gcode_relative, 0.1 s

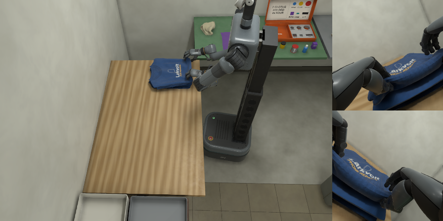R 437 -237 80, 53 10 -84, 83 16 54, 33, tips 17 22 123, 26 72 125, 6 71 124, -15 70 121. L 400 -67 74, 56 -17 -81, -83 -16 -53, 4, tips 16 -35 125, 24 -55 126, 6 -55 126, -13 -50 122. Base. Camera 167 1461 1758, 16 -56 -81, -97 -22 -5

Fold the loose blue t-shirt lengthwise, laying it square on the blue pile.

T1 G91 G1 X0.0 Y0.9 Z0.0 A0.9 B0.1 C0.5 S31.4
T1 M100 (index) 0.5 -0.9 -0.4
T2 G91 G1 X0.0 Y0.0 Z0.0 A0.0 B0.0 C0.0 S0.0
